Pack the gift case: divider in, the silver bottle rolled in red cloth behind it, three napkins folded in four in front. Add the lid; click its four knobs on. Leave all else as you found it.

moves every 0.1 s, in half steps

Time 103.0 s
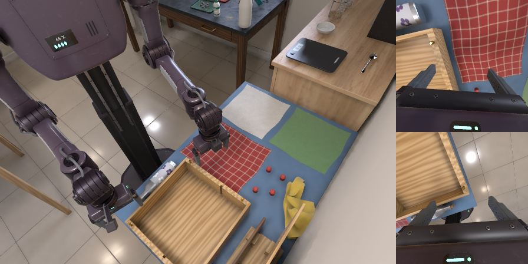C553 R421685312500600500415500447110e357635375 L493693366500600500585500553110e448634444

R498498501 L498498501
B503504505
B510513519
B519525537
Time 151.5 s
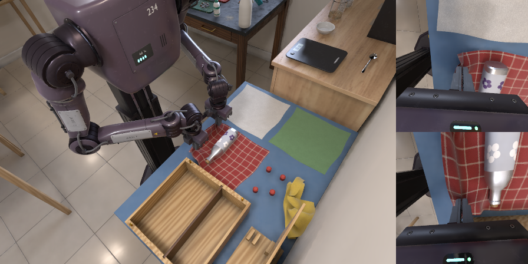C553 R476716389497600502575503434002e391653366 L501715419498600502575503434002e459638493

Le513508495
Le516510491
Le515512490
Le520512490
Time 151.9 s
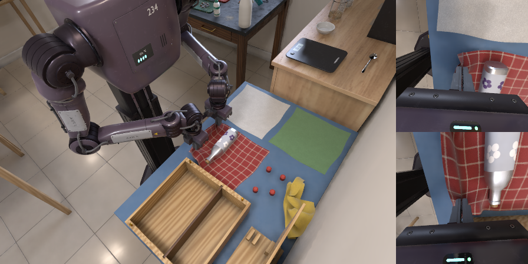C553 R476716389497600502575503434002e391653366 L501715419498600502575503434002e463640492

Le524512490
Le527512491
Le531512492
Le540512492
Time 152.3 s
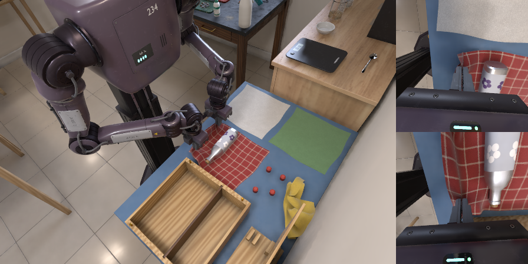C553 R476716389497600502575503434002e391653366 L501715419498600502575503434002e470642491

Le549508498
Le558504500
L497500499e571500504
Le578494507
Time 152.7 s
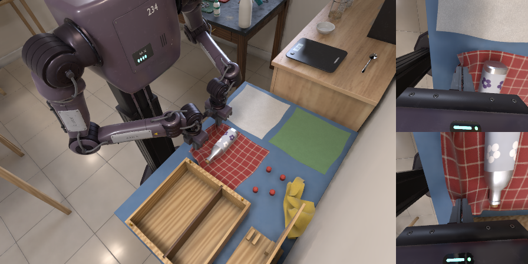C553 R476716389497600502575503434002e391653366 L501715419498600502575503434002e484643492

Le585486507
L496500501e569486505
R498498501 Le531492503
hold
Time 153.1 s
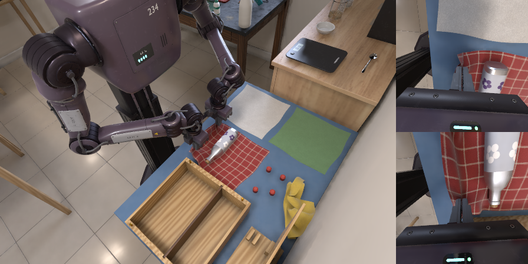C553 R476715389497600502575503434002e391653366 L501716419498600502575503434002e498640493

Re497500493
hold
hold
hold
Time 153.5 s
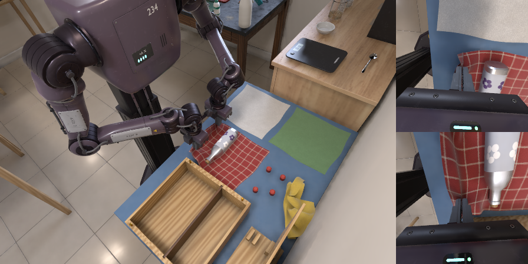C553 R476715389497600502575503434002e390653365 L501716419498600502575503434002e498641493

Re509502494
hold
Re514502497 L497498497e512498497
R499496498501500502500 L497494488499502503500e563490485
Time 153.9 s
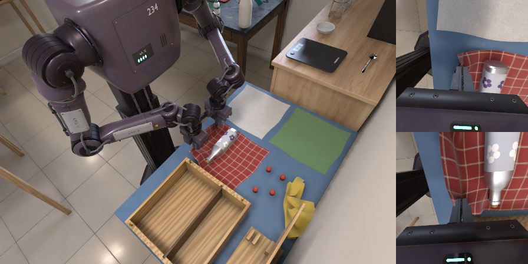C553 R476715389497600502575503434002e392653364 L501715419498600502575503434002e499641493

R504492494504500505500 L505492491502500506500e614476471
R511488489506500509500 L511488496507500508500e628464455
R513482488508500510500 L513482495511500511500e621456442
R512480487508500510500 L514480492512498513500e605454438
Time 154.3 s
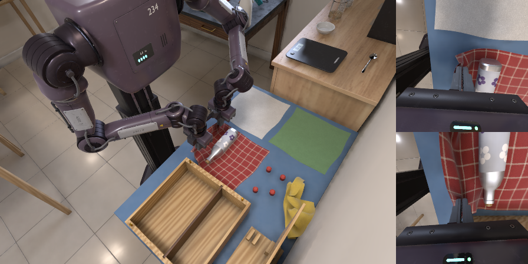C553 R479712387491599508575512434002e395653368 L504712417491599507574511434002e524633484

R510482487508500510500 L513482490511498511500e584456442
R512484487508500510500 L513484488511500511500e564462446
R514486486509500511500 L516486487511500511500e551466449
R516490485509500511500 L517490484509500511500e541470451
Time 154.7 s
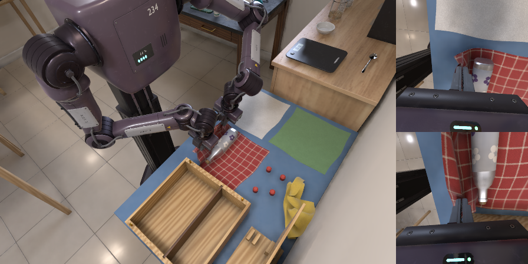C553 R482709384482597514573523436002e401654372 L508709414483598514573522436002e539625472

R517494484511500511500 L517492484510500513500e533474452
R517494482511500511500 L515492483512500513500e528476452
R515494483509500511500 L515494483512502513500e523478450
R515498483510500513500 L517498482512502513500e520478449
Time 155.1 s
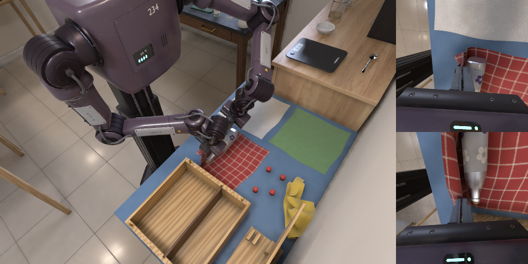C553 R486708380474594522571534438002e410654375 L512708410474594523570535438002e546619461

R515500483512500514500 L515500483512500514500e517480446
R516502485512500513500 L516500485514500514500e514482443
R508500493507500508500 L516500485512500513500e510482444
L509500490507500508500e505488465
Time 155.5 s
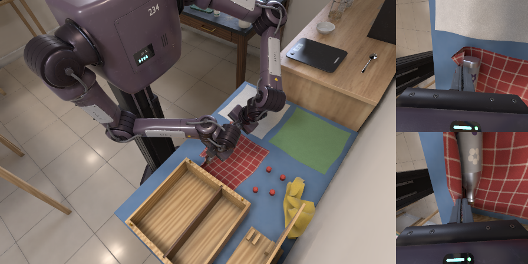C553 R489709378466590529567544441002e419653376 L516709407464588531566547441002e549615450

hold
hold
hold
hold
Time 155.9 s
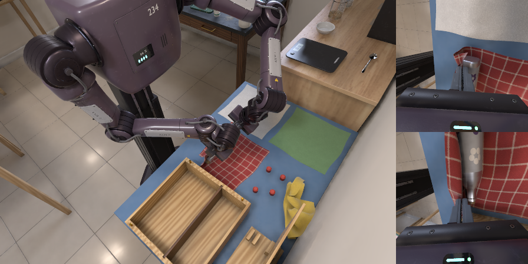C553 R489709378466590529567544441002e419654376 L516709407464588532566548442002e549614448

R501500497
R504502494499500496500 L500500496501500502500
R505504491494500491500 L504500494504500505500e500496478
R510506487488500487500 L509502490507500506500e501492465
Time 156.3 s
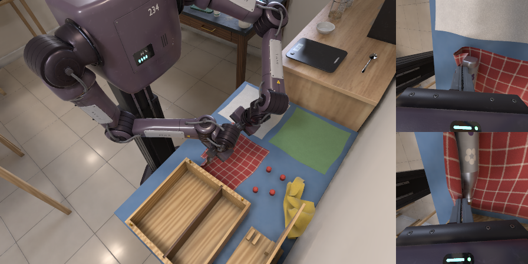C553 R490709377469591527569541440002e418654375 L517709406463587533565550442002e549614446

R516508485487500484500 L512504487507498508500e499492455
R517510482487500484500 L512508487508498510500e495494450
R517514482488502486500 L512510487508500510500e491496445
R516518485491502489500 L512514487508500510500e487498441
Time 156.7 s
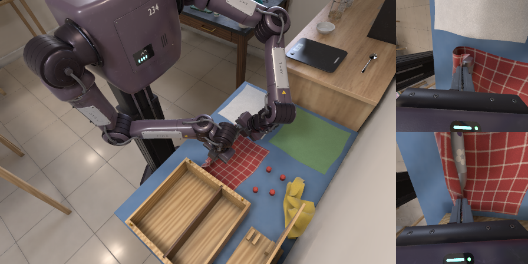C553 R494712373480596518572527436002e416654373 L520711403456582538561558446002e548613436

R514522486492500490500 L511516489508500510500e482500438
R510520487494500491500 L509512490507500506500e481502447
R505512491496500495500 L506508493506500504500e482504460
R500506496 Le488504477
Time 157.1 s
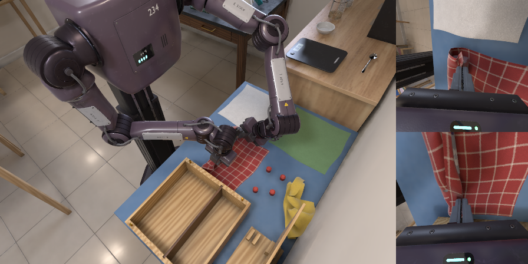C553 R497716371485598513573520435002e416654373 L522714401451576542558565450002e544613426

L498502501
R498500501499500498500
hold
hold
R497498499500500500518 L496500501500500500518
